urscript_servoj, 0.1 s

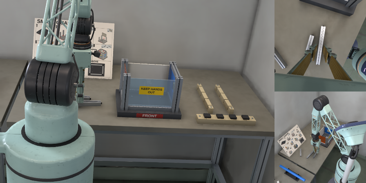R joints 9 34 141 -4 5 79, 509 -76 48, -1 -1 -100, -99 -11 1, 30. Torso joints 161. Base. Camera -1125 -116 888, 89 -12 -44, -9 -99 9
servoj([0.1530, 0.5954, 2.4613, -0.0677, 0.0895, 1.3722])
rq_move(212)
set_torso([0.161])
set_base([0.000, 0.000, 0.0000])

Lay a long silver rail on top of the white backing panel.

servoj([0.1529, 0.6240, 2.4651, -0.1089, 0.0547, 1.4147])
set_base([0.000, 0.000, -0.0001])
